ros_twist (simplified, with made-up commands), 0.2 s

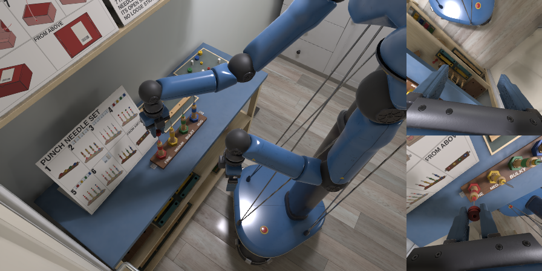R 623 -6 202, 0 -1 -100, -82 -57 0, 24. L 353 161 183, 0 0 -100, 0 100 0, 94. Base. Camera 472 628 1143, -2 -55 -84, -100 -1 3

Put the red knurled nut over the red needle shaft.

right_twist: {linear: {x: 0.008, y: -0.011, z: -0.008}, angular: {x: 0.00, y: 0.00, z: 0.00}}
right_gripper: {position: 0.001}
left_twist: {linear: {x: 0.000, y: 0.000, z: 0.000}, angular: {x: 0.00, y: 0.00, z: 0.00}}
left_gripper: {position: 0.094}
cmd_vel: {linear: {x: 0.000, y: 0.000}, angular: {z: 0.00}}
